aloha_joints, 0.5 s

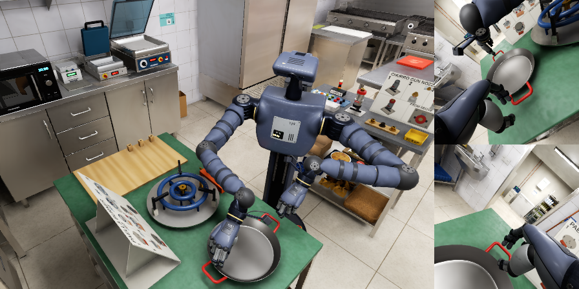R joints 76 13 -77 68 25 -72 70, 742 -60 955, 26 -7 -96, 95 -16 27, 27, tips 15 26 124, 23 68 125, 7 68 125, -10 40 66, -21 39 60. L joints 85 48 -89 131 54 -71 62, 451 93 962, 0 0 -100, -90 44 0, 28, tips 14 -26 124, 24 -68 125, 6 -69 125, -10 -40 66, -21 -40 59. Torso joints 678. Base. Camera 1238 111 1819, -75 -30 -59, -39 92 2
[1.486, 0.841, -1.556, 2.284, 0.939, -1.231, 1.081, 0.29, 0.014, -0.026, 0.124, 0.024, -0.068, 0.125, 0.006, -0.069, 0.125, -0.010, -0.040, 0.066, -0.021, -0.040, 0.059, 1.323, 0.229, -1.351, 1.192, 0.430, -1.255, 1.214, 0.29, 0.015, 0.026, 0.124, 0.023, 0.068, 0.125, 0.007, 0.068, 0.125, -0.010, 0.040, 0.066, -0.021, 0.039, 0.060, 0.678, 0.000, 0.000, 0.000]

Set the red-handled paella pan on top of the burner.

[1.450, 0.682, -1.576, 2.215, 0.850, -1.294, 1.203, 0.29, 0.015, -0.025, 0.124, 0.024, -0.068, 0.125, 0.006, -0.069, 0.125, -0.010, -0.041, 0.066, -0.021, -0.040, 0.059, 1.335, 0.085, -1.349, 0.836, 0.343, -1.218, 1.329, 0.29, 0.015, 0.026, 0.124, 0.023, 0.068, 0.125, 0.007, 0.068, 0.125, -0.010, 0.040, 0.067, -0.021, 0.039, 0.060, 0.678, 0.000, 0.000, 0.000]
